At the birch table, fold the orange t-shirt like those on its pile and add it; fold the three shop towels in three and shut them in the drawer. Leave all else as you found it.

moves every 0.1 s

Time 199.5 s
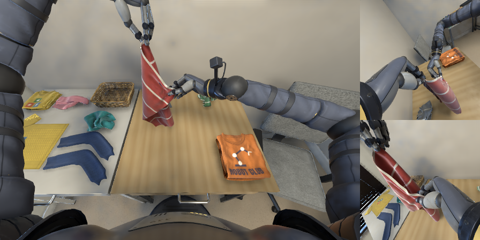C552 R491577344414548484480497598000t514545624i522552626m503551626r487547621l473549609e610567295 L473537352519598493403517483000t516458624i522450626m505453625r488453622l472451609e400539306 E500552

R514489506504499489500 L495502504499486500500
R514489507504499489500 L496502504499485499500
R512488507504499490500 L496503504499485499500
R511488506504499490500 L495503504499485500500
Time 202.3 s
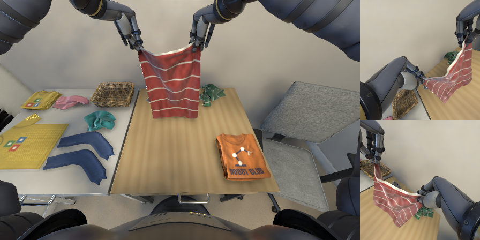C552 R511547363479597511474483595000t514547624i522553626m503551626r487547621l473549609e599526301 L464545362521597512475517405000t515457624i522450626m505453625r488453622l472451609e385536294 E500552

hold
hold
hold
hold
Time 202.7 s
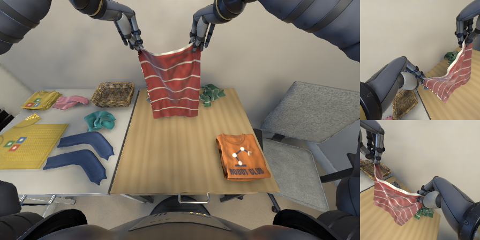C552 R511547363479597511474483595000t514547624i522553626m503551626r487547621l473549609e599526301 L464545362521597512475517405000t515457624i522450626m505453625r488453622l472451609e385536294 E500552

hold
hold
hold
hold
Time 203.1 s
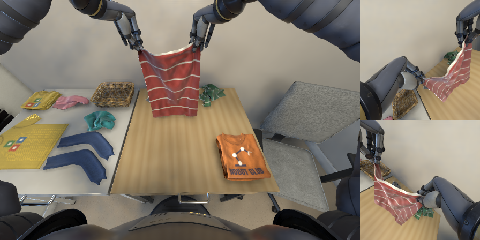C552 R511547363479597511474483595000t514547624i522553626m503551626r487547621l473549609e599526301 L464545362521597512475517405000t515457624i522450626m505453625r488453622l472451609e385536294 E500552

hold
hold
hold
hold
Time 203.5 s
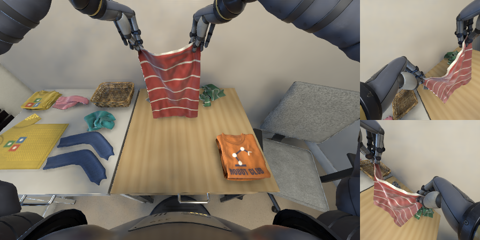C552 R511547363479597511474483595000t514547624i522553626m503551626r487547621l473549609e599526301 L464545362521597512475517405000t515457624i522450626m505453625r488453622l472451609e385536294 E500552

hold
hold
hold
hold
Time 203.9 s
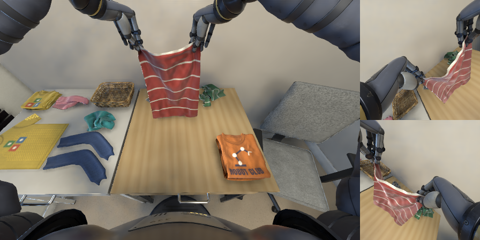C552 R511547363479597511474483595000t514547624i522553626m503551626r487547621l473549609e599526301 L464545362521597512475517405000t515457624i522450626m505453625r488453622l472451609e385536294 E500552

hold
hold
hold
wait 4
R502504498501500499500 L498504498500499501500
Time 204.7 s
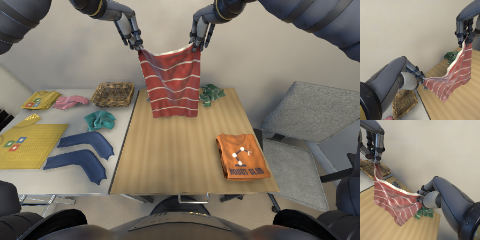C552 R511547363479597512474483595000t514547624i522553626m503551626r487547621l473549609e599526301 L464545362521597512476517405000t515457624i522450626m505453625r488453622l472451609e385536294 E500552

R504510497501501498500 L496510497501498501500
R505515494 L495516494501498502500e492504493
R505519491500502498500 L494519491500498502500e490505491
R505521489501502498500 L496520488500498502500e490506491
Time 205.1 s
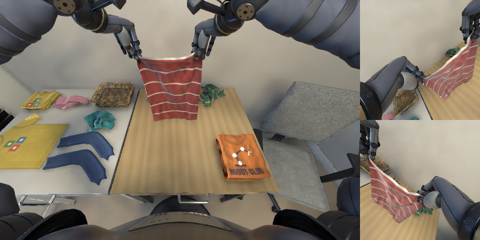C552 R513554360482598513475483595000t514547624i522553626m503551626r487547621l473549609e601528300 L462552359518597513478517404000t515457624i522450626m505453625r488453622l472451609e382538291 E500552

R503521488501502498500 L497521487500498502500
R501520488499501498500 L499520488499499502500
R500520488498501498500 L499520488498499502500
R500521487497501498500 L500520487497499502500
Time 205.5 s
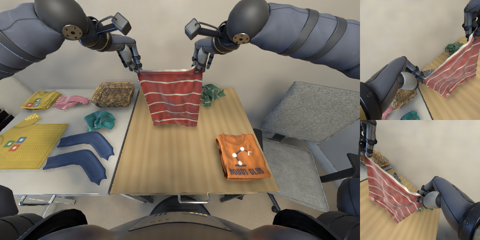C552 R514563354485598512477485596000t514547624i522553626m503551626r487547621l473549609e604531300 L461562354515598512479515403000t515457624i522450626m505453625r488453622l472451609e379541289 E500552

R500520486497501498500 L500519486497499502500
R500518486497501498500 L501518486497499502500
R500518485497500498500e502501499 L501519485497500502500
R500518485497500498500 L500519485497500502500
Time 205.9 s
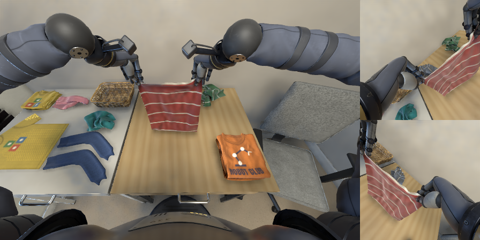C552 R514572348488599508477489597000t514547624i522553626m503551626r487547621l473549609e604533300 L461570347512599508479510403000t515457624i522450626m505453625r488453622l472451609e378543287 E500552

R500518484497500498500 L500518485497499501500
R500518484 L500517484497499501500
R501517485498501499500 L501517485
R501514488498501499500 L501514488498500501500
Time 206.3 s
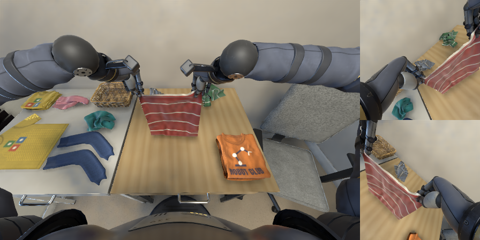C552 R514580341490599505478493597000t514547624i522553626m503551626r487547621l473549609e605536300 L461578340510599505480507402000t515457624i522450626m505453625r488453622l472451609e376546286 E500552

R500510491498500499500 L500510491
L500505495
R500501499
hold
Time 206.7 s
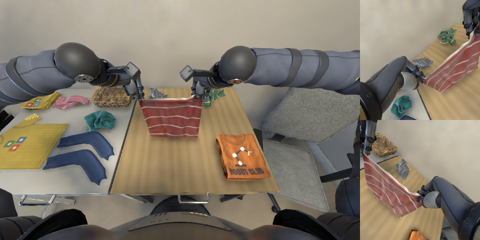C552 R514582339490599503478495597000t514547624i522553626m503551626r487547621l473549609e605537300 L461580338510599504480505402000t515457624i522450626m505453625r488453622l472451609e376547285 E500552

hold
hold
B496500500
B484500500
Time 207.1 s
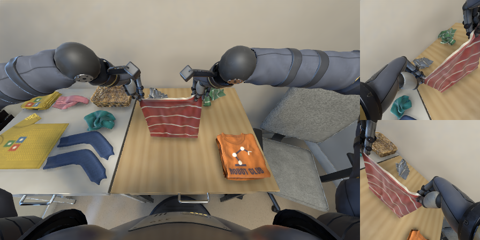C552 R514582339490599503478495597000t514547624i522553626m503551626r487547621l473549609e605536299 L461580338510599503480505402000t515457624i522450626m505453625r488453622l472451609e376546285 E500552

B470500500
B457500499
B448500499
B444500499
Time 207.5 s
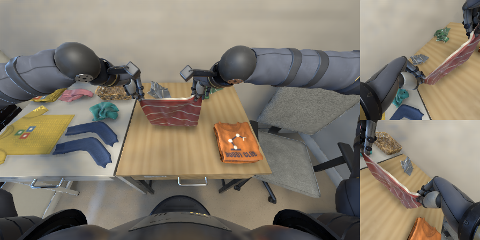C552 R514582339490599503477495597000t514547624i522553626m503551626r487547621l473549609e605537303 L461580339510599504480505402000t515457624i522450626m505453625r488453622l472451609e376547289 E500552

B445500499
B451500499
B460500500
R500501502 B472500500
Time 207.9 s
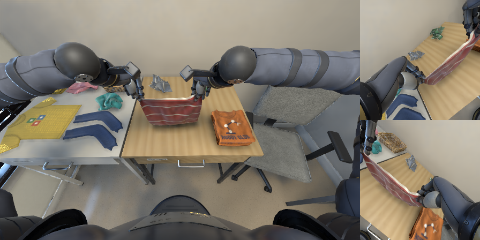C552 R514581339490599504478494597000t514547624i522553626m503551626r487547621l473549609e605537302 L461579339510599504480506402000t515457624i522450626m505453625r488453622l472451609e376547288 E500552

B487500500
hold
hold
B500500500
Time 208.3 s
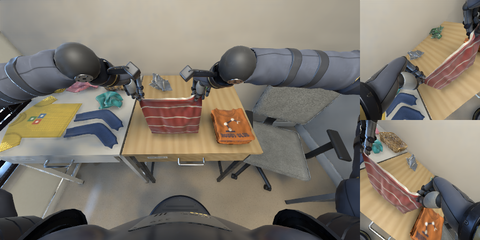C552 R514582339490599503478495597000t514547624i522553626m503551626r487547621l473549609e605536299 L461580338510599503480505402000t515457624i522450626m505453625r488453622l472451609e376546284 E500552

hold
hold
hold
hold
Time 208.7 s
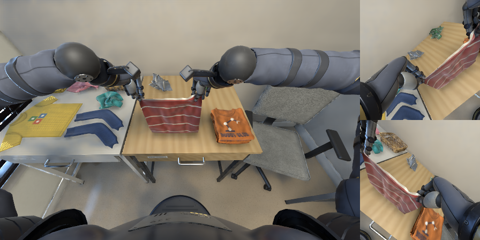C552 R514582339490599503477494597000t514547624i522553626m503551626r487547621l473549609e605537300 L461580339510599504480506402000t515457624i522450626m505453625r488453622l472451609e376547286 E500552

hold
hold
hold
hold
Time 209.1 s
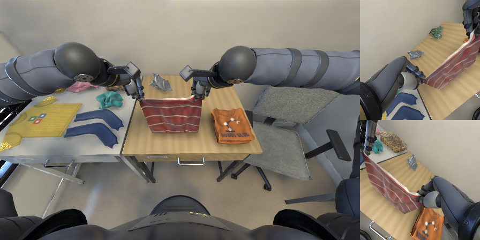C552 R514582339490599503477495597000t514547624i522553626m503551626r487547621l473549609e605537300 L461580339510599504480505402000t515457624i522450626m505453625r488453622l472451609e376547285 E500552

hold
hold
hold
hold
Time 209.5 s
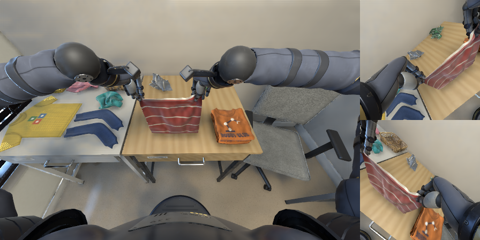C552 R514582339490599503478495597000t514547624i522553626m503551626r487547621l473549609e605537300 L461580338510599503480505402000t515457624i522450626m505453625r488453622l472451609e376547285 E500552

hold
hold
hold
hold
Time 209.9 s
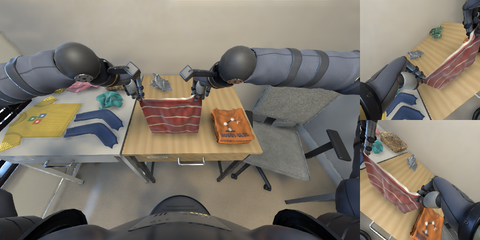C552 R514582339490599503478495597000t514547624i522553626m503551626r487547621l473549609e605537300 L461580338510599503480505402000t515457624i522450626m505453625r488453622l472451609e376547285 E500552

hold
hold
R500494502 L500494502
R499488505 L499488505
R499482509501500500500 L499482508501500500500
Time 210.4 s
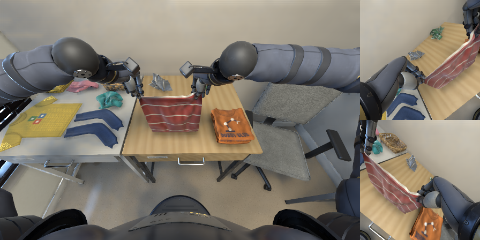C552 R514579340490599503477494597000t514547624i522553626m503551626r487547621l473549609e605535300 L461577340510599504480505402000t515457624i522450626m505453625r488453622l472451609e376546286 E500552

R499479512 L499478511
R499477514501500500500 L499477514
R499477515 L499478516
R499479517 L499479517501499500500
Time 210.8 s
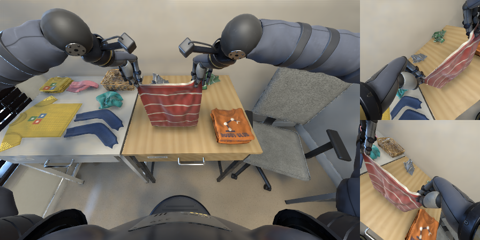C552 R514569346490599505477493597000t514547624i522553626m503551626r487547621l473549609e603532300 L460567346510599504480506402000t515457624i522450626m505453625r488453622l472451609e379542288 E500552

R499481519501500500500 L499481518
R499484521e494492502 L499484521501500500500
R500486523502500500500 L499486523502500500500
R500489524 L499489524
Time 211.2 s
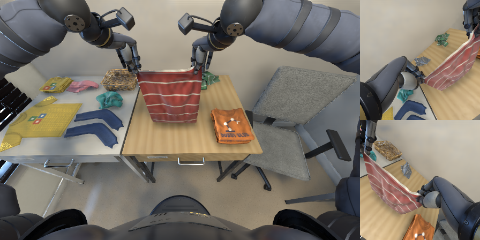C552 R513562356490599506477492597000t514547624i522553626m503551626r487547621l473549609e600529302 L460560355510599506481508402000t515457624i522450626m505453625r488453622l472451609e382540292 E500552

R499491525502501501500 L500491525502500500500e509495508
R500493526502501501500 L500492526e509495508
R500494526502500500500 L499494526502499500500e508499508
R500495526502500500500 L500495526502499499500e510498509
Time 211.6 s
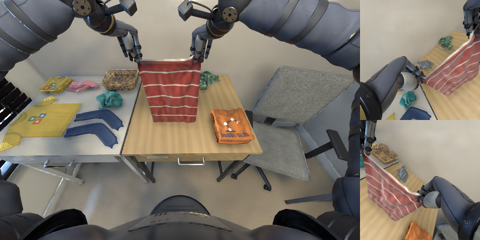C552 R513558367489599508478490597000t514547624i522553626m503551626r487547621l473549609e595529304 L460556367510599508481510402000t515457624i522450626m505453625r488453622l472451609e387538296 E500552

R500496526 L499496526502500499500
R499497526502500501500 L499497526503500500500
R499498526 L499498527
R500499526502500500500 L500499527502500500500
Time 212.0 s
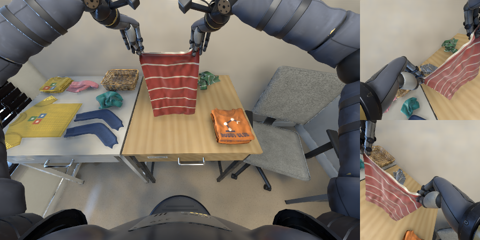C552 R513557379488599510478488597000t514547624i522553626m503551626r487547621l473549609e590530307 L460555379511599511481513403000t515457624i522450626m505453625r488453622l472451609e392538300 E500552

R500500527502500500500 L500500526
R500500527502500500500 L499500526502500500500
R499500526502500500500e485499506 L499500526
R500501526 L500501526502500499500
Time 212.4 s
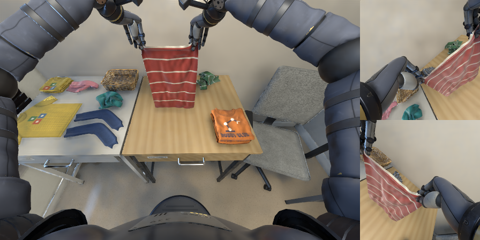C552 R513557391488599512478486596000t514547624i522553626m503551626r487547621l473549609e584531310 L459555391511599513480515403000t515457624i522450626m505453625r488453622l472451609e398539305 E500552

R500502525502500501500 L500502525
R500503521 L499502521502499500500
R500502515 L500502515
R500500507501501500500 L500501507
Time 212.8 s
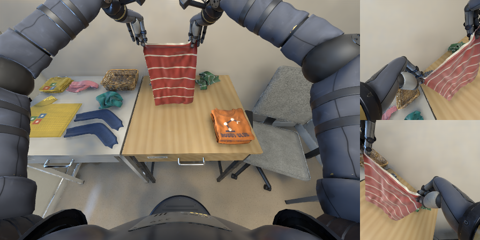C552 R513558401487598513478484596000t514547624i522553626m503551626r487547621l473549609e578533313 L459556400512598514481516403000t515457624i522450626m505453625r488453622l472451609e404539308 E500552

hold
hold
hold
hold
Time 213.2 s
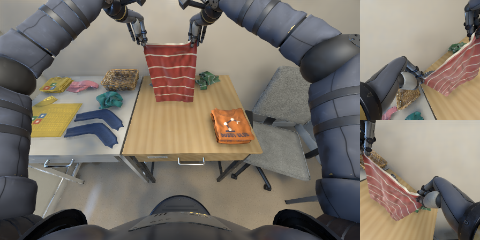C552 R513558401487598514478483596000t514547624i522553626m503551626r487547621l473549609e577533313 L459556401512598515481517403000t515457624i522450626m505453625r488453622l472451609e404539309 E500552

R501503497501500500500 L501503497
R501507492 L501507492
R500510487 L500510487e488504494
R500512485 L500512485e486503492
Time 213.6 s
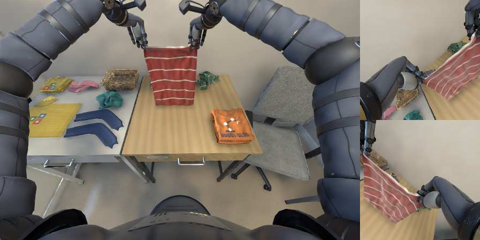C552 R513561398487598515478482596000t514547624i522553626m503551626r487547621l473549609e581534312 L460559397512598515481517403000t515457624i522450626m505453625r488453622l472451609e401541307 E500552

R500513483499500499500 L500513483
R501512482498500499500 L501512483498500500500
R500511482 L501511482497500500500
R501511482498500500500 L501510481497500501500
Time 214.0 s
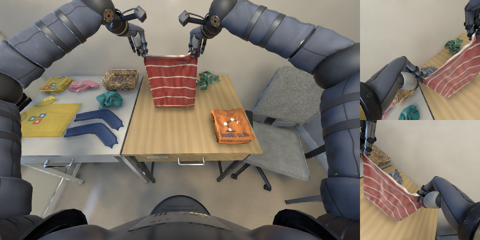C552 R513566391488598514478484596000t514547624i522553626m503551626r487547621l473549609e587536310 L460564390512598513481515403000t515457624i522450626m505453625r488453622l472451609e396543304 E500552

R501510481497500499500e509499496 L500510481
R500509481e508498496 L500510481498500500500
R500509481498500500500e509501496 L500510481498500500500
R500510481498500500500e509502496 L500510481498500501500
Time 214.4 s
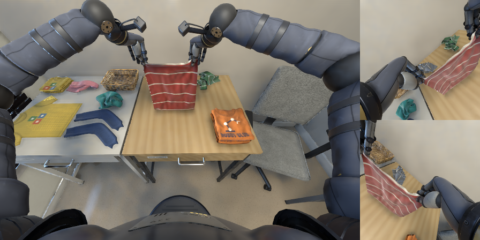C552 R513571382489599510478487597000t514547624i522553626m503551626r487547621l473549609e591536309 L460569381511599510481512403000t515457624i522450626m505453625r488453622l472451609e391545301 E500552

R500510481498499499500 L501510481498500501500
R501510481498499499500 L501510481498500500500
R501510481498500500500 L500510481498500500500
R500510481498500500500 L500510482498500500500
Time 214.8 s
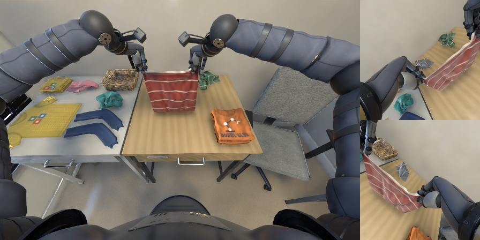C552 R513576374489599508478490597000t514547624i522553626m503551626r487547621l473549609e595538307 L460574373510599508481510402000t515457624i522450626m505453625r488453622l472451609e387546297 E500552

R500511482498500499500 L501511482498500501500
R501512482498500499500 L500511482498500501500
R501512482498500500500 L500511482498500500500
R500511482498500500500 L500511482497500500500e493500493
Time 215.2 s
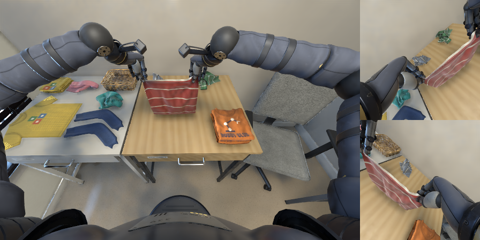C552 R513581365490599505478493597000t514547624i522553626m503551626r487547621l473549609e598539305 L460579365510599505481507402000t515457624i522450626m505453625r488453622l472451609e384548294 E500552

R500511483498500499500e505500497 L501512482
R500513483498500499500e503500498 L501512483498500501500
R500513483498500499500 L500514483497501501500
R500514483497500499500 L500514483
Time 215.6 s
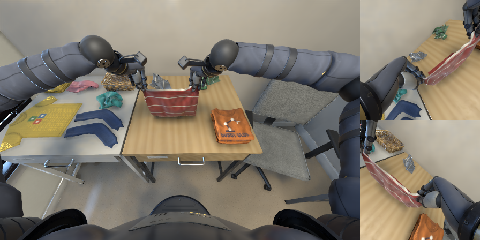C552 R513586358491600503478495597000t514547624i522553626m503551626r487547621l473549609e600540304 L460584357509600502480503402000t515457624i522450626m505453625r488453622l472451609e381549292 E500552

R500514484 L500514484498500500500
R500514484498500500500 L500513485497499501500
R501514484497500500500 L501514484497500501500
R501514485497500499500 L501515484498500500500
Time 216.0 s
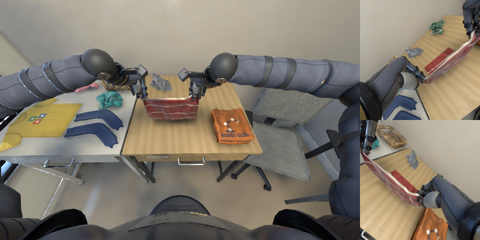C552 R514593350491600499478499597000t514547624i522553626m503551626r487547621l473549609e602543304 L460591349508600498480500402000t515457624i522450626m505453625r488453622l472451609e379551290 E500552

R500515485498500499500 L500515485498500500500
R500515484498500499500 L500515485498500501500
R500515485498500499500 L500515485497500501500
R500515486498500500500e502503499 L501515486
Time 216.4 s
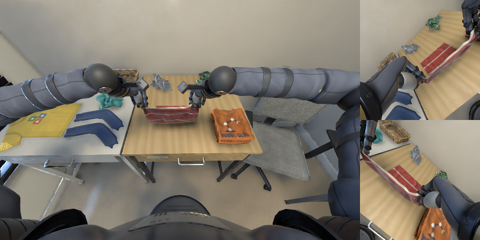C552 R514600343493600496478502597000t514547624i522553626m503551626r487547621l473549609e602546303 L461598342508600495480496402000t515457624i522450626m505453625r488453622l472451609e378554288 E500552

R500516486497500500500 L501516486498500500500e497503496
R500515487497500499500 L500515486498500500500
R500513489 L500512489498500500500
R500509492 L500509493
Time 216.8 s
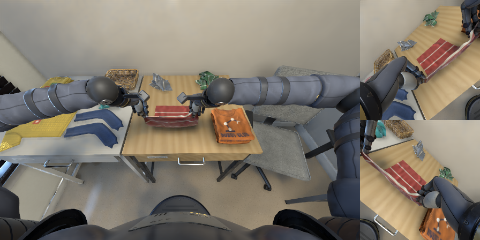C552 R514606338493599493478506597000t514547624i522553626m503551626r487547621l473549609e602548303 L461604337508599492480494402000t515457624i522450626m505453626r488453622l472451609e376556286 E500552

R501505496499500500500 L500505496499500501500
hold
hold
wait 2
R500500499 L500500500
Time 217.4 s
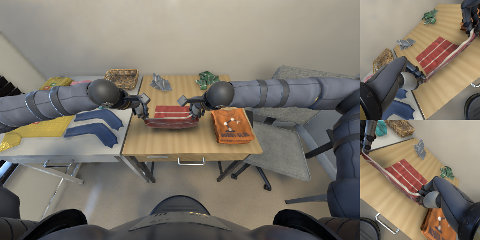C552 R514607337493599492478506597000t514547624i522553626m503551626r487547621l473549609e603549303 L461605336507599491480493402000t515457624i522450626m505453626r488453622l472451609e376556286 E500552

R500503498 L500503499
R500507496499500499500 L500508497499500500500
R501512494497500498500 L500512495497500501500
R501516494496500498500 L501516495497500501500
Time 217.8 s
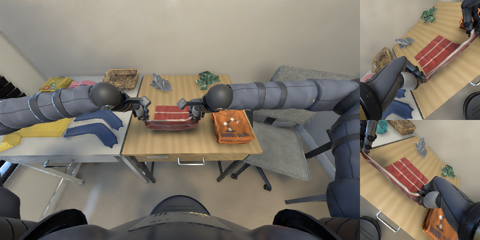C552 R514610335494599490478509597000t514547624i522553626m503551626r487547621l473549609e602550304 L461608334506599489480491402000t515456624i522450626m505453626r488453622l472451609e377557286 E500552

R501518495496500499500 L501518497497500501500
R501519496496499499500 L501518498496500502500
R501519497496499498500 L501519499496499502500
R501518499496500498500 L500519500496499502500
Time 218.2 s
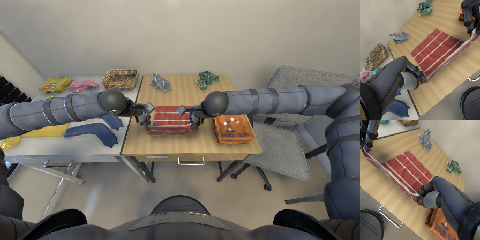C552 R514619333497599484477515596000t514547624i522553626m503551626r487547621l473549609e601554304 L461617333504599484481485403000t515456624i522450626m505453626r488453622l472451609e378561288 E500552

R500517502496500498500 L500518503496500501500
R501517505496500498500 L500518506496500501500
R501515509497500498500e493503504 L500516510497500502500
R501514511497500499500e493501504 L501515512497500502500
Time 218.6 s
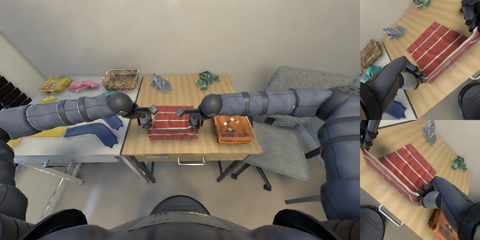C552 R515626335499598478478522595000t514547624i523553626m503551626r487547621l473549609e599557306 L461625336502598478481479404000t515456624i522450626m505453626r488453622l472451609e381564291 E500552

R501513512497500499500e495503503 L500514513497500501500
R501513511497500499500 L500513514497500501500
R500512512498500498500 L500513514498500501500
R500512513498500498500 L500513514498501501500
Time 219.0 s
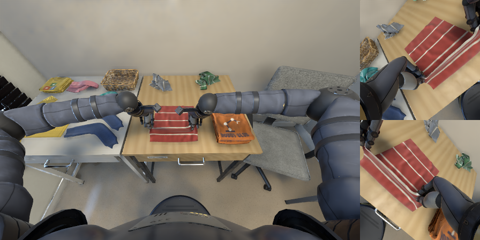C552 R515632340501596473478526594000t514547624i523553626m503551626r487547621l473549609e595559308 L461631342500596474482474405000t515456624i522450626m505453626r488453622l472451609e385566294 E500552

R500511513497500499500 L500513514497500502500
R501511513497500499500 L500512514497500502500
R501510514498500499500 L500511515498500501500e510500509
R500510514498500498500 L500511516498500501500
